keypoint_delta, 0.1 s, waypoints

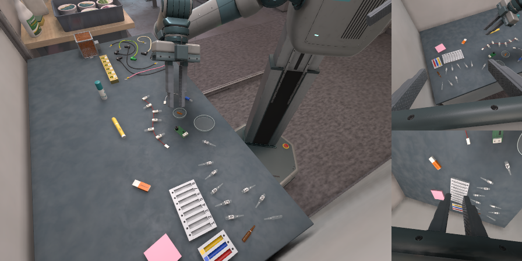R -51 411 432, -2 82 -57, 89 27 36, 25. L 368 154 342, -74 64 -19, -26 -1 97, 128. Camera 652, 1 78 62, 100 -2 0

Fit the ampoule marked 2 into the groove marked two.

R531519457508509508498513524 L501500500500499501499499501
